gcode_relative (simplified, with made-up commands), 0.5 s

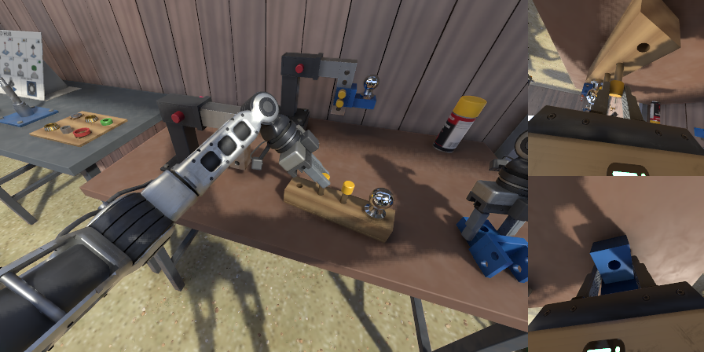R 339 -511 21, -20 5 -98, -26 -97 0, 51. L 478 -184 97, -19 -68 -71, 96 -27 0, 22. Base. Camera 124 -9 419, 76 -8 -65, -11 -99 0

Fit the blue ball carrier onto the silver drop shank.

T1 G91 G1 X24.1 Y12.5 Z50.2 A2.3 B-1.6 C-6.4 S40.9
T2 G91 G1 X-12.9 Y11.1 Z65.0 A-0.7 B-5.1 C-3.5 S12.8
